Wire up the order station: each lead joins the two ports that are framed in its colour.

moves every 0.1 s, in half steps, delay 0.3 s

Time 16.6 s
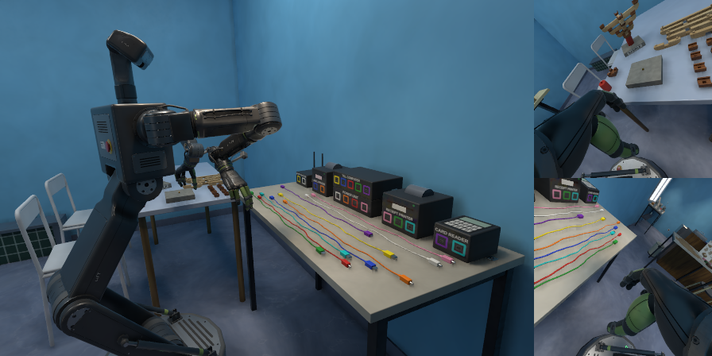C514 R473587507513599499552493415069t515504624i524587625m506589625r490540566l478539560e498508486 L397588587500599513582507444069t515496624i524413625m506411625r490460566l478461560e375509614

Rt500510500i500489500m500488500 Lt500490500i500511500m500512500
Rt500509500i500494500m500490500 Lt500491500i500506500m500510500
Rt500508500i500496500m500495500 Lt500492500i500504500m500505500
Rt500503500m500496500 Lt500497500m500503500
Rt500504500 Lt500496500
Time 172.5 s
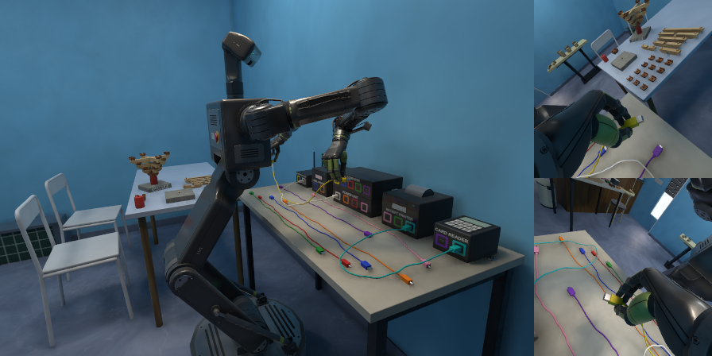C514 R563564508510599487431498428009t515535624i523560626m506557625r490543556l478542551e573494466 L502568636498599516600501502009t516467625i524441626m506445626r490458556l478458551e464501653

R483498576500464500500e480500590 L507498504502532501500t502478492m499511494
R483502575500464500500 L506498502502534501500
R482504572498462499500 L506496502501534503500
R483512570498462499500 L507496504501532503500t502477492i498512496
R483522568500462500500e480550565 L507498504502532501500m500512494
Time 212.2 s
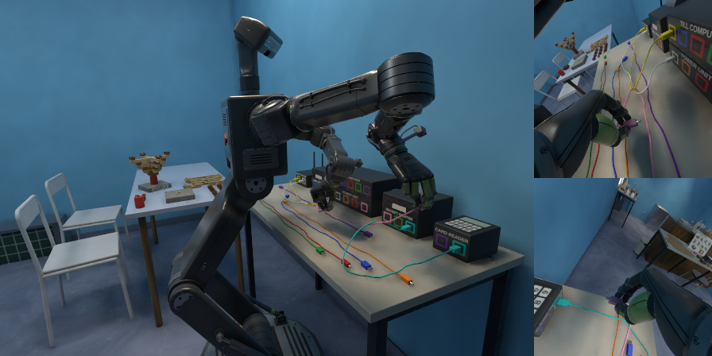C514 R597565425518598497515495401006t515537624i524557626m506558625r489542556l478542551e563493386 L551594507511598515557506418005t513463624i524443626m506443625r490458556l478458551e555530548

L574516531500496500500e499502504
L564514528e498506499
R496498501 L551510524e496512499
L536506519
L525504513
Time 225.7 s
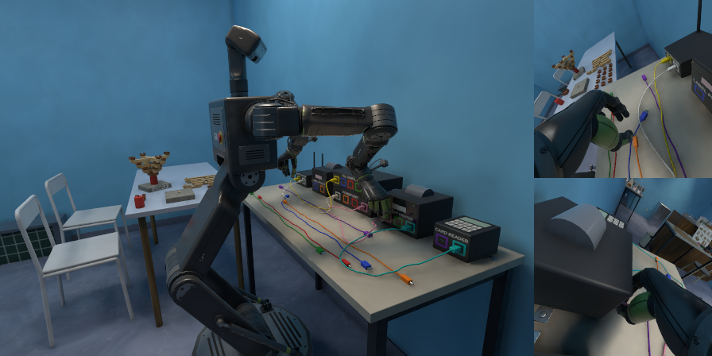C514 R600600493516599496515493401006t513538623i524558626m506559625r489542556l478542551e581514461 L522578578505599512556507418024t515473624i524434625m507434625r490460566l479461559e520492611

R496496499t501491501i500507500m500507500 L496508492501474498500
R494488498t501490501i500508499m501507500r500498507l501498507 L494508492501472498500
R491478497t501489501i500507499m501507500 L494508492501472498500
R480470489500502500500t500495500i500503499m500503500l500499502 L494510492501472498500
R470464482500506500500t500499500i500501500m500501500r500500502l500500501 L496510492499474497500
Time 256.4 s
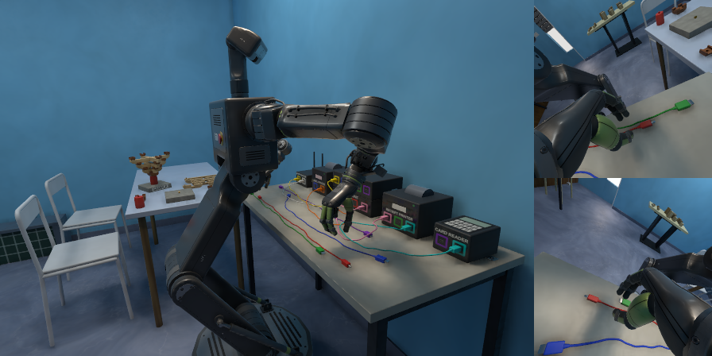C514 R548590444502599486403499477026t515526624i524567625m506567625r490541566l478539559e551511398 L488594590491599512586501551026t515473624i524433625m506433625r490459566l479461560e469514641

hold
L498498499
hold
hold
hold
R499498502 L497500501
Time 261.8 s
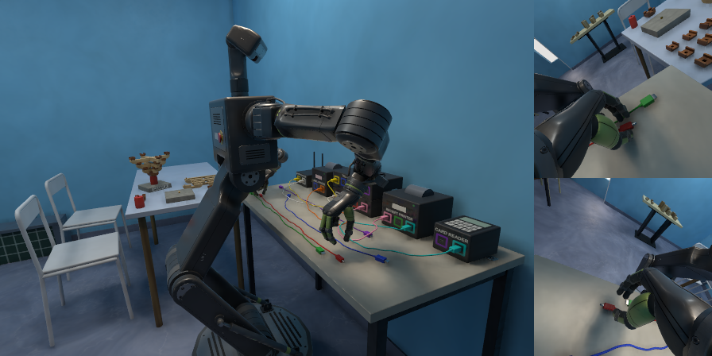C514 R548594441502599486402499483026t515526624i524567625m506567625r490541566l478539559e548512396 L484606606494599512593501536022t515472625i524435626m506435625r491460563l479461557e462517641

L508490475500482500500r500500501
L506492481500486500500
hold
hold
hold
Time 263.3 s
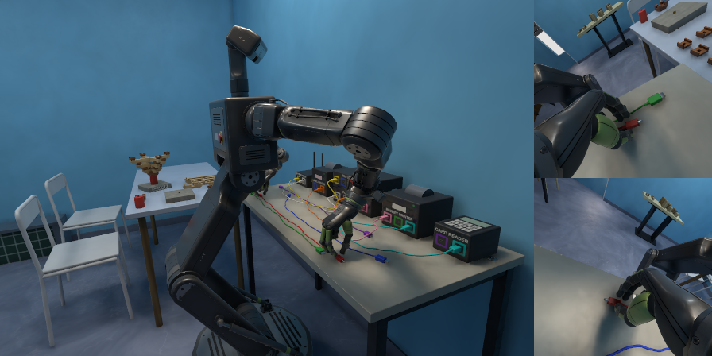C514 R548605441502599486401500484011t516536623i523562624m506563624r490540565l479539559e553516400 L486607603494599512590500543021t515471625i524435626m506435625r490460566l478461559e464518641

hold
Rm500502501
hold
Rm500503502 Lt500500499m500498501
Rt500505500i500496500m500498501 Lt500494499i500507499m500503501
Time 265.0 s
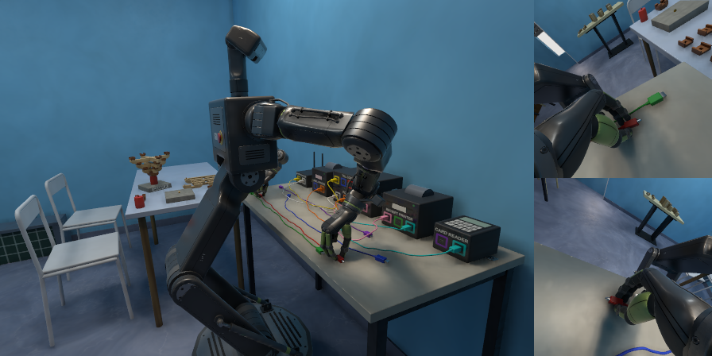C514 R547607441502599486401500484007t515536624i523558625m506558624r490540564l479539558e553516400 L485608602493599512590501543010t515468625i523442626m506445625r490460566l478461559e465518641

R500490500m499489495r500500497l500501498 L500494500i497513495r500500497l501499497
R502478501i497487495r500500497l501501498 L502484501r500500497
R501462504500498500500 L500472500t502482494i498509497m499508497l500500498
R501446511500494500500r500501497l500501498 L500462500500502500500t502483494r500500497l500500498
R503430528498482499500 L506448502500510500500i498510497l500500498
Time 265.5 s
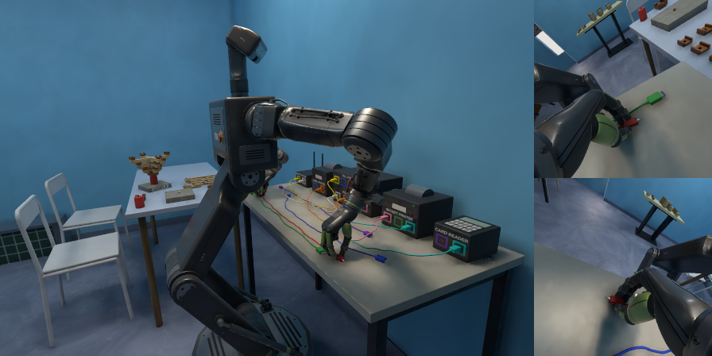C514 R547606441502599486401500484006t515537623i524558625m506558625r490540560l479540555e553516400 L485607602494599512590500543006t515465624i524443625m506445624r490460563l479460557e464518641

R507418547498472499500 L513434504502520501500t502482494i498511496r500499497l500499498
R509412554498470499500r499501499l500501498 L520428505502526501500
R509412556497470501500 L521424505501528503500t502479492i498512495m500510495r500499498l500499498
R510416558497468501500 L521424505501528503500t502477491i497513495m500511495r500499498l500499498
R509422560497466501500r500502499e557462570 L520426503502528501500t503474489i497514494m499512494e521470501
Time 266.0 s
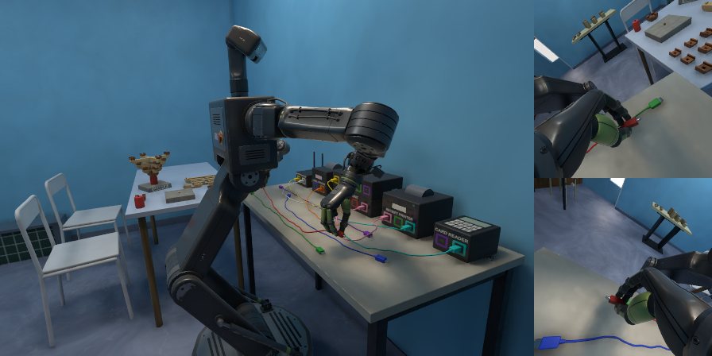C514 R549588449505599486405500469006t515537623i523558625m506558625r490541557l479541552e554513401 L488594603496599513594500534006t515465624i524443626m506445625r490460559l478459554e462514641

R510434565497464501500 L518434502502528501500r500499499e522470497
R512448572497464501500 L520442505501528503500t502477491i498512495m499510495r499499499l500500499e522474499
R512466578497464501500e550472601 L521448505501528503500t503475490i497513495m500511494e526478498
R513482580500464500500e542458612 L523452506502528501500t503477491i497512495m500510495r500499499e528470493
R513494580500464500500e530450618 L528468505502528501500t502479493i497511496m499509496e534466493
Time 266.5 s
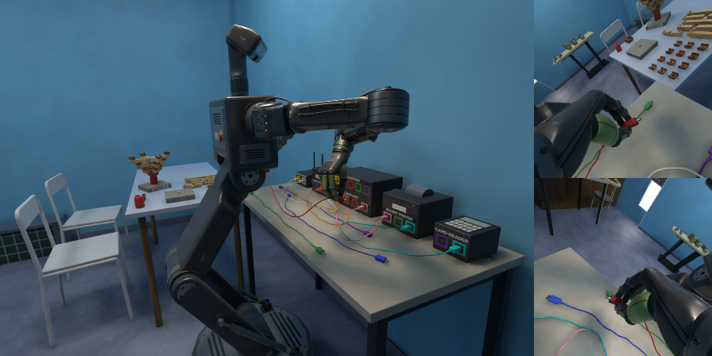C514 R552568465508599486420498440006t515537623i523558625m506558625r490543556l478542550e568505418 L494574605498599515600501507005t515465624i524444626m505445625r490458556l478458551e466507641

R513498580498464499500e522462617 L530482506501528503500t502481493e537468489
R515498581498464499500e510468613 L530492506501528503500i498511496e537472489
R515500581500464500500e503474604 L530498506502528501500e533480490
R514508578500466500500e496486600 L528498505503528499500e529488491
R512520576500464500500e490488598 L524498504502528501500e524484491
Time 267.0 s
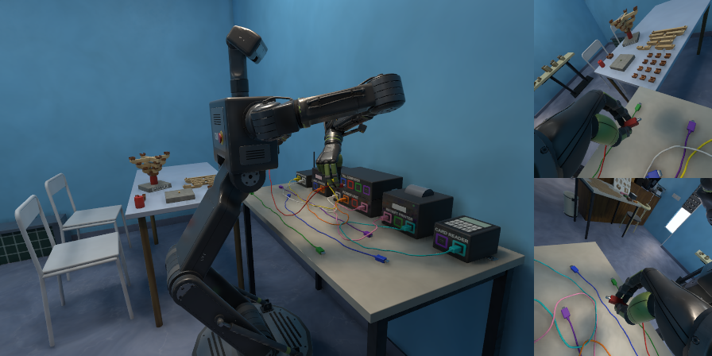C514 R557565488513598487445496417006t515537623i523558625m506558625r490543556l478542550e579495448 L502566607501599516598502480006t515465624i524443626m507445625r490457556l478458551e474499639

R512536570500464500500e488506593 L524498504502530501500e525478489
R512552565498464499500e489528583 L526498505502528501500e522480491
R512568559500466500500 L525498502502528501500
R511578554500466500500e489564564 L525496502502528501500
R510582552500466500500e487570557 L525496502502528501500
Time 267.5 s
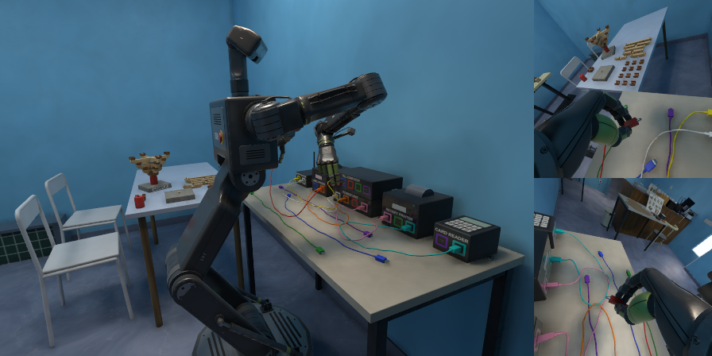C514 R561571510516598491476495403006t515537623i523558625m506558625r490543556l478542550e577491476 L510566609505598517589503454006t515465624i525443626m507445625r490457556l478458551e482494637

R511582550500468500500e481566555 L522498503502528501500
R517574548501472498500e482568540 L520498503500528500500e503502499
R526562542501476498500e487574521 L518498502500528500500e501496498
R532538530e492560504 L516496501502526501500e503494497
R533518515e497540495 L515498501502522501500
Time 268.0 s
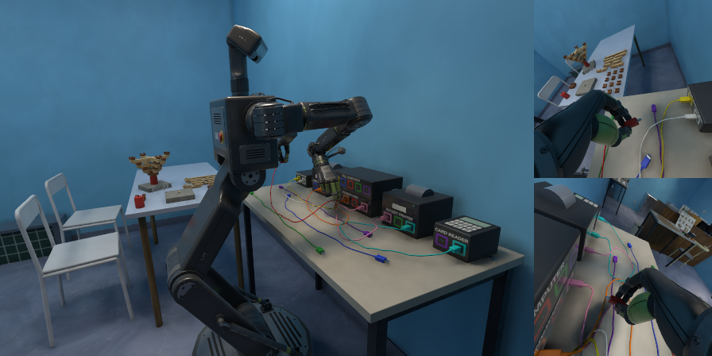C514 R565593525517598494507493400006t515537623i523558625m506558625r490543556l478542550e573507494 L517566610508598516573505432006t515465624i525443626m507445625r490457556l478458551e486492635

R527506507e499524496 L509498499502516501500
R520502505e499518496 L504498499502512501500
R508500501500498500500
hold
hold
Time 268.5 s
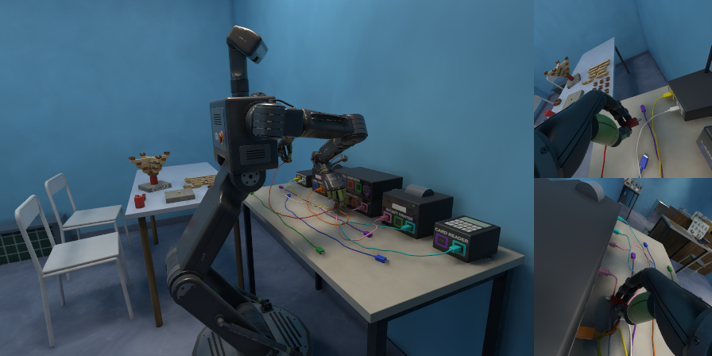C514 R573601532518598496515493401006t515537623i523558625m506558625r490543556l478542550e571521497 L521566611511598515558506419006t515465624i525443626m507445625r490457556l478458551e487491634

hold
hold
hold
L499496496
R499498496
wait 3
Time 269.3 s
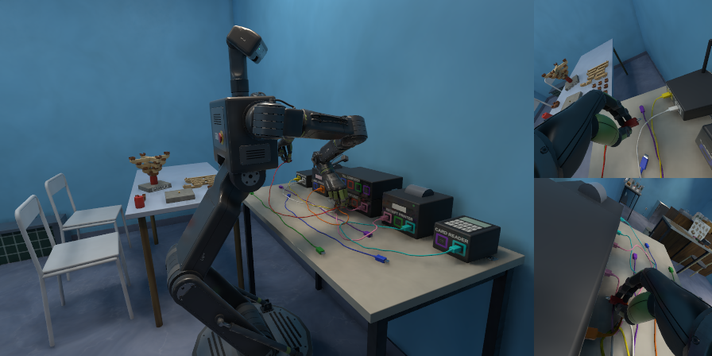C514 R574601532518598496516493401006t515537623i523558625m506558625r490543556l478542550e571522496 L521566611511598515557506418006t515465624i525443626m507445625r490457556l478458551e487491634

R510496501
R524494504503500499500
R527496507
R525498506
R517498506
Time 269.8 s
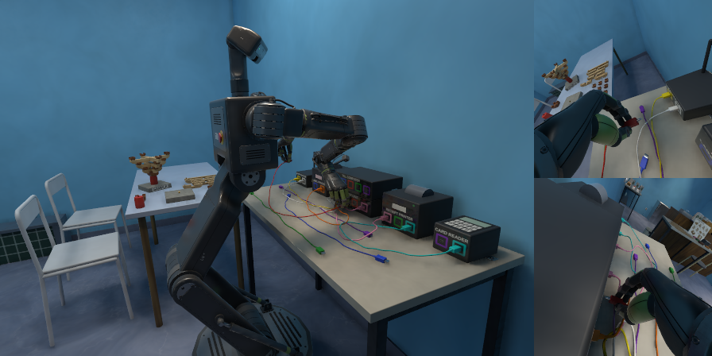C514 R576601533518598496516493401006t515537623i523558625m506558625r490543556l478542550e571522496 L521566611511598515556506418006t515465624i525443626m507445625r490457556l478458551e487491634

R511498504e498512499
R508496503
R504494501
R503492503
R503494503e498508499
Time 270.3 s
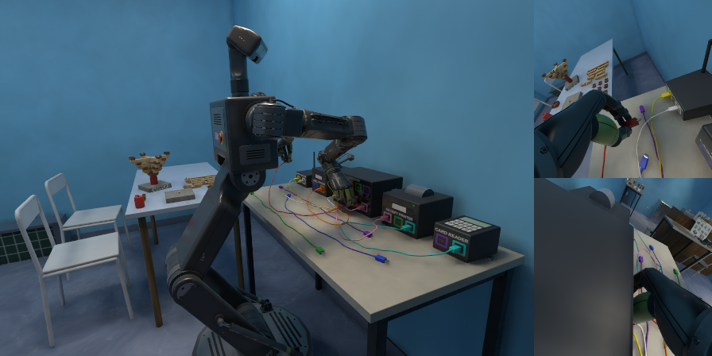C514 R581601535518598497515494401006t515537623i523558625m506558625r490543556l478542550e571522496 L521566611511598515557506418006t515465624i525443626m507445625r490457556l478458551e487491634

hold
R506498500
R508496501
R510496501
hold
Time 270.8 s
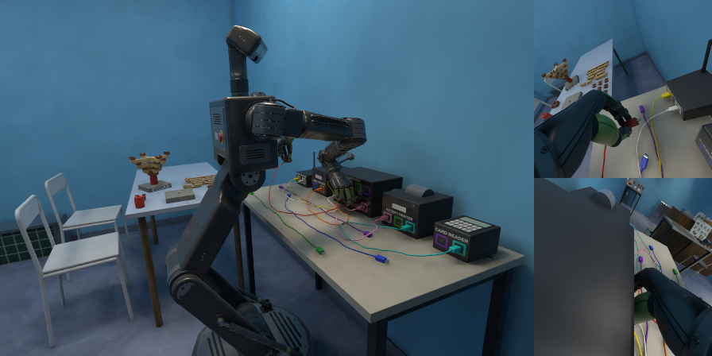C514 R581600535518598497516494401006t515537623i523559625m505558625r490543556l478542550e571524496 L521566611511598515556506418006t515465624i525443626m507445625r490457556l478458551e487491634

hold
hold
hold
R508492501
R511492504e499510497
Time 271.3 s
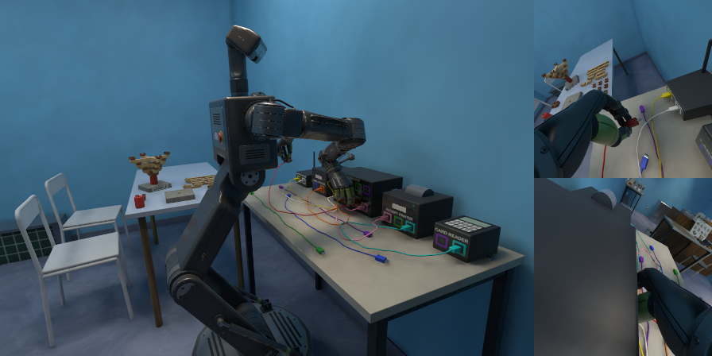C514 R582600535517598496516494401006t515537623i523558625m505558625r490543556l478542550e571524496 L521566611511598515557506418006t515465624i525443626m507445625r490457556l478458551e487491634

R512492508e497512503
R514494509e496508505
R516492510e497508503 L501498498
R518494510e496510505
R519496506
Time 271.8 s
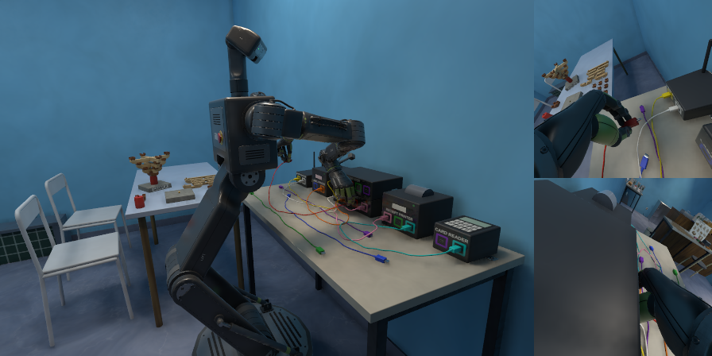C514 R582600536517598496515493401006t514538623i523559626m505558625r490543556l478542550e570526496 L521566611511598515556506418006t515465624i525443626m507445625r490457556l478458551e487491634

R520496505
R520496503
R521498501e503490499
Re502490501
R520496503
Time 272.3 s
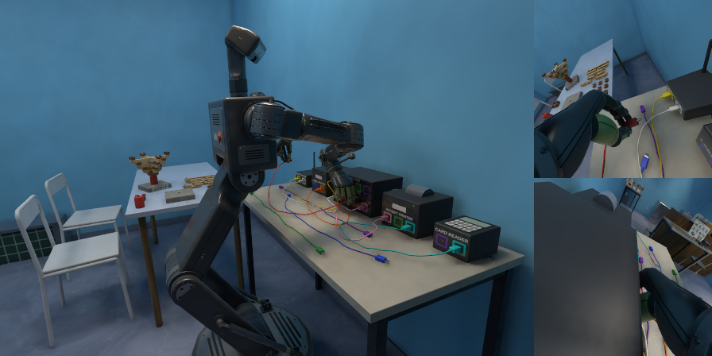C514 R582599536517599496515493401006t514538623i523560626m505558624r490543556l478542550e570528496 L520565611511598515556506418006t515465624i525443626m507445625r490457556l478458551e487491634

hold
hold
R514496503e501490503
R512498502e501488503
R516498501e501490503
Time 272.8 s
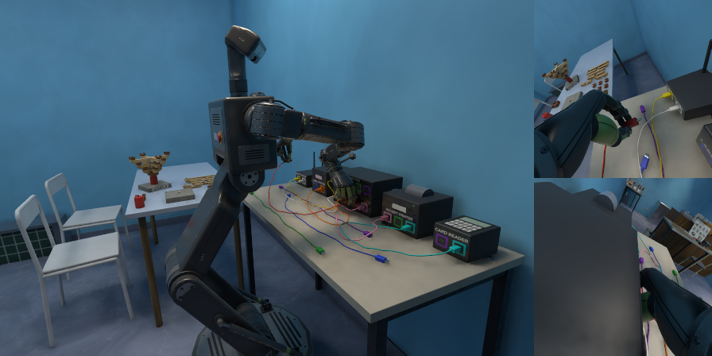C514 R583600536517599496516493401006t513538623i523559626m505559625r490543556l478542550e570527496 L520566611511598515557506418006t515465624i525443626m507445625r490457556l478458551e487491634

R523498501
R520496503
R518494504
R517494506e498506499
R516494508
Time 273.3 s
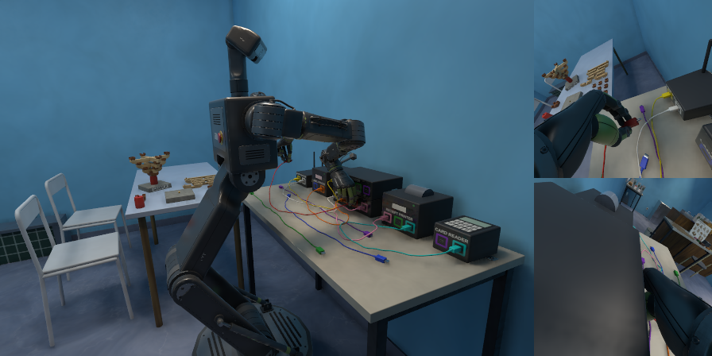C514 R584600536517599496516494401006t513538623i523559626m505559625r490543556l478542550e571526496 L521566611511598515557506418006t515465624i525443626m507445625r490457556l478458551e487491634

R516492508
R516492510
Re499502502
hold
hold
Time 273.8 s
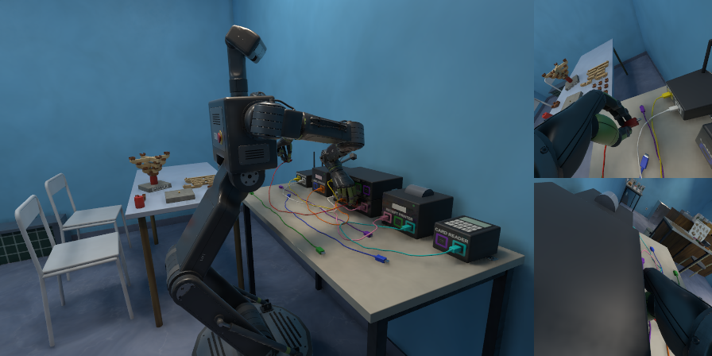C514 R584600536517599496515493401006t513539623i523559626m505560625r490543556l478542550e570527496 L521565611511598515556506418006t515465624i525443626m507445625r490457556l478458551e487491634

hold
R506494502501500498500e501488503
R497496495t504514495i499490496m501491496r500499502l500499501e504480501
R495496496502500501500t503500500i500500499m501500499r500497506l501499503
R497494497t501490501i500506499m501506500r500497509l501498508 L499498496
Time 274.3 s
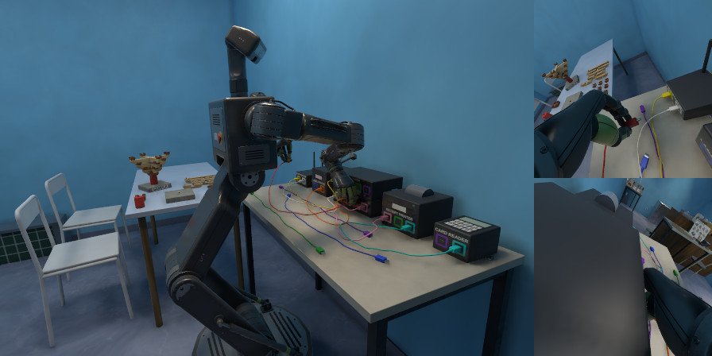C514 R583600536517599496515493401006t513539623i523560626m505560625r490543556l478542550e570528496 L521565611511598515556506418006t515465624i525443626m507445625r490457556l478458551e487491634

R495486496t501489501i500507500m500506500l500498505 L501500479
R492476493t501488501i500506500m500506500l500499503e505474504 L504502463
R482468485t500495500i500503500m500503500r500500502l500500502e509462499 L512504447e558494471
R471462473t500499500i500501500m500501500e511452491 L516506434e574482455
R458462448i500499500m500499500e518450472 L519508426e579486449
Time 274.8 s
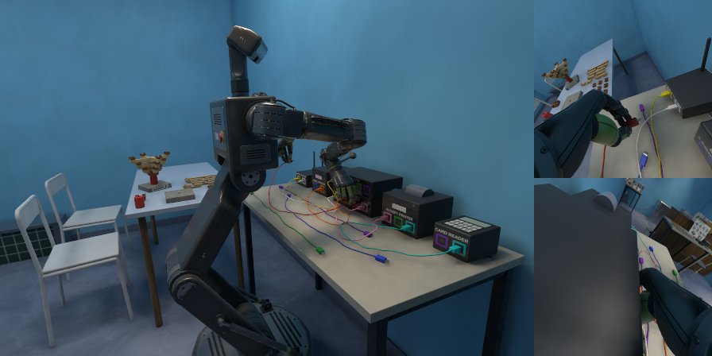C514 R582598536516599496515494401020t515530624i524565625m506565625r490540564l479540557e571525496 L522566609511598515557506418006t515465624i525443626m507445625r490457556l478458551e488491634

R452468425499500502500l500500501e523462451 L519510426e572500450
R469478405 L519510426498500499500e567502447
R493488396 L519508426e564488437
R513492393497502503500e521462420 L518508428e560492436
R521498393e515458418 L518508428e554506440
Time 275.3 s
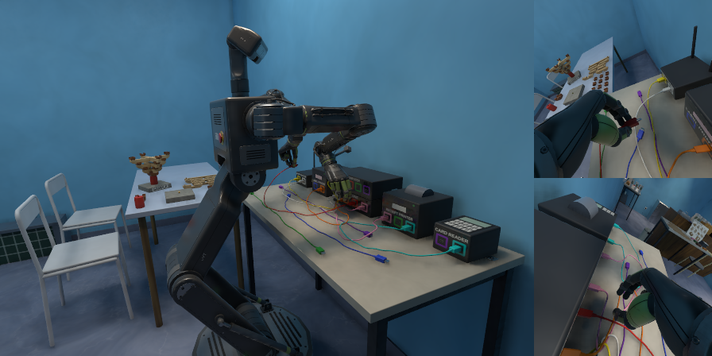C514 R573589523516599497516494401024t515527624i524566625m506566625r490540566l478540559e576513489 L526569591511598515557506418006t515465624i525443626m507445625r490457556l478458551e508489622

R523498396 L518508428e549514443
R519498394499500502500 L517510430e544516439
R515496393499500502500 L517510430e539516439
R511498394e490498393 L516508429e536520438
R504498394497500501500 L516508429
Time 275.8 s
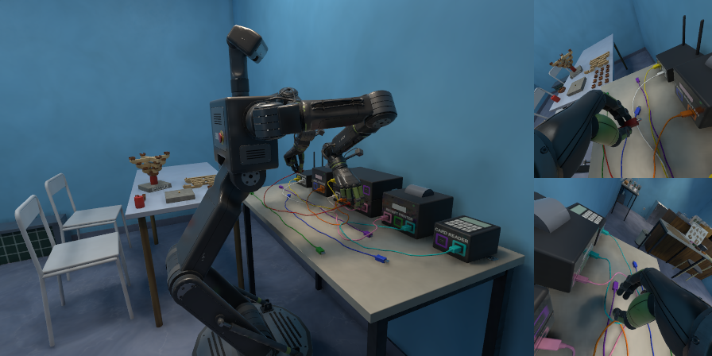C514 R577589494515599496515494401024t515527624i524566625m506566625r490540566l478540559e581505465 L532572571511598515557506418006t515465624i525443626m507445625r490457556l478458551e524489605

R500496394 L517510430
R499494396497500501500 L517510432e526542450
R499496398e451504390 L517510432e523562457
R497496408497500501500e440520389 L517510432498500499500e520572460
R495496420e437528400 L516508434t502480493e515568455
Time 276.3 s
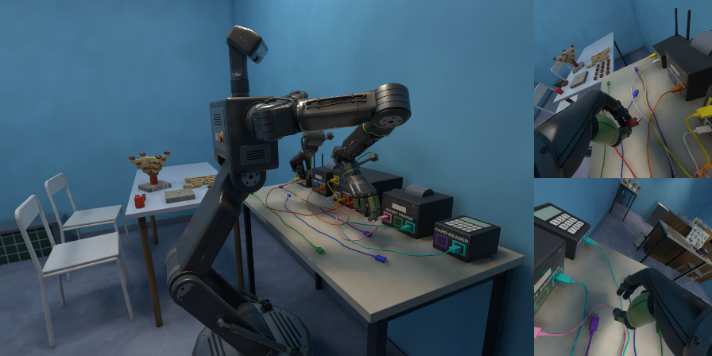C514 R579588464513599496515494401024t515527624i524566625m506566625r490540566l478540559e577502435 L537575551511598515557506418006t515465624i525443626m507445625r490457556l478458551e534494587

R497496440497500501500e446522429 L514508439t502481493e507558454
R497496459e461516453 L512508447e507538456
R498496480 L508506463e504518463
L506502475
L502500488
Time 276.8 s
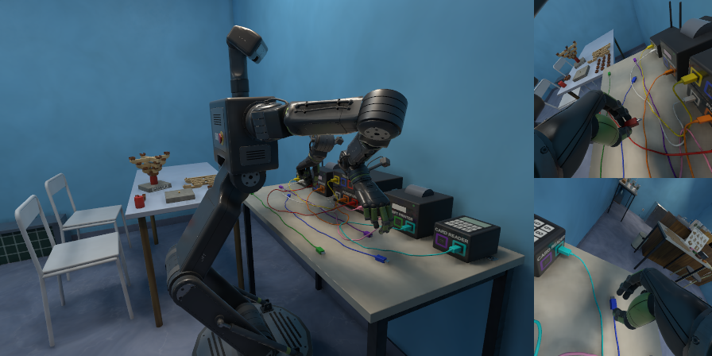C514 R578588443511599495516493401024t515527624i524566625m506566625r490540566l478540559e561506408 L542578532510598514557506418006t515465624i525443626m507445625r490457556l478458551e538512574

hold
hold
hold
hold
hold
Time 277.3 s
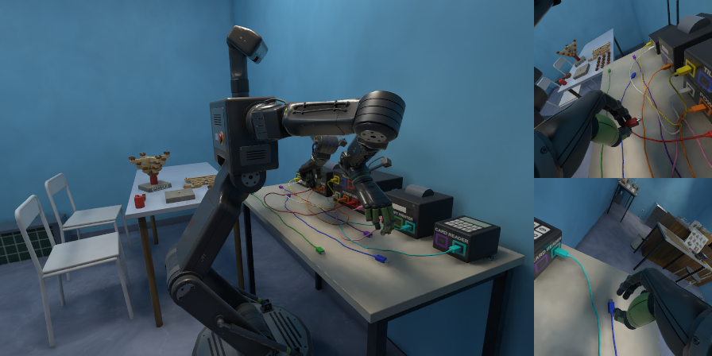C514 R578588441511599494516493402024t515527624i524566625m506566625r490540566l478540559e559507405 L543579527511598514557506418006t515465624i525443626m507445625r490457556l478458551e539514568

R497496503 L496498505
hold
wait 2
R497498501 L516500510500502500500
L537504517500504500500
L559508526500508500500
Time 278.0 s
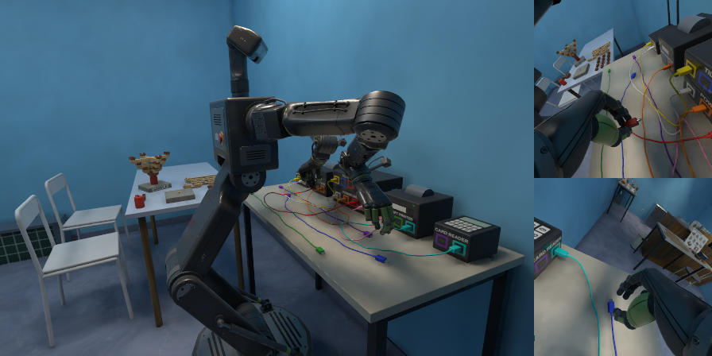C514 R578588441511599494516493401024t515527624i524566625m506566625r490540566l478540559e559507406 L543579528511598514557505418006t515465624i525443626m507445625r490457556l478458551e539514569

L573510533500510500500
L571510533500508500500t502479493e499506502
L562508527500506500500t502477491i497513495m498511494e498514499
Re501502496 L547506522t503475490i496514495m498512494e501514496
L535506516t503473489i496515494m499513493e500508494
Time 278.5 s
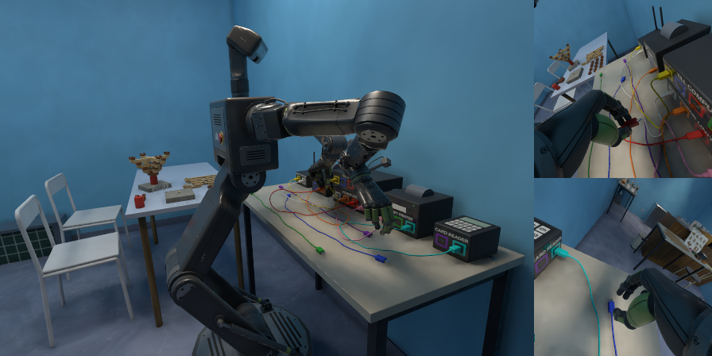C514 R578588441511599494516493401024t515527624i524566625m506566625r490540566l478540559e559507406 L556581533511598514552506415006t515465624i525443626m507445625r490457556l478458551e539513570

L522502510t503477491i497513495m500511495e499508496
L515498507t502481493i498511496m500509496e499508497
Lt502480493
L499500502i497511496
hold
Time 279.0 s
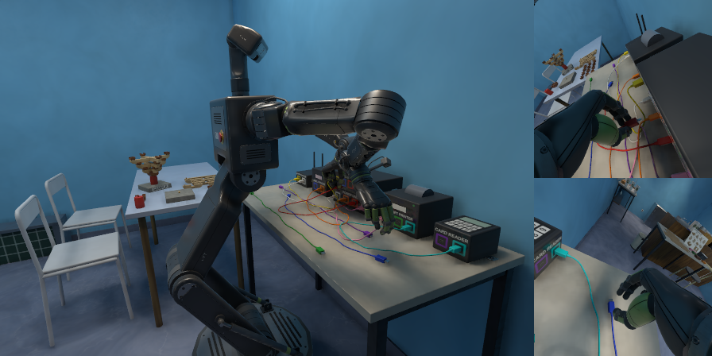C514 R578588441511599494516493401024t515527624i524566625m506566625r490540566l478540559e559507406 L569583538511598513550506414005t515465624i524444626m507445625r490457556l478458551e539516570

L497498501
Re494510494 L499498502
L508498509501502498500
L516498514501504498500
L523496514
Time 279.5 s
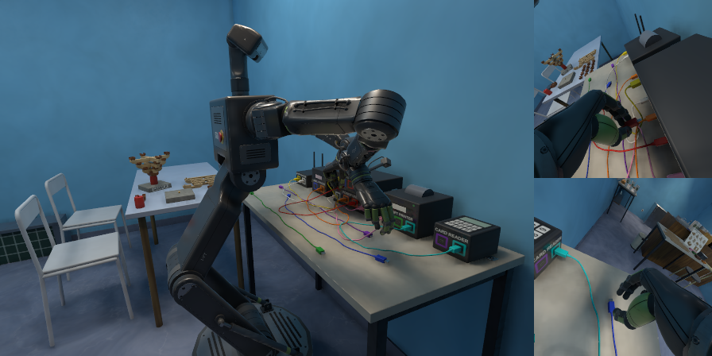C514 R578588441511599494516493401024t515527624i524566625m506566625r490540566l478540559e559507406 L570583539511598513550506414006t515465625i524444626m507445626r490457556l478458551e539517570

L521498511
L516498510
L511498506e499510496
L506496502
L502494501
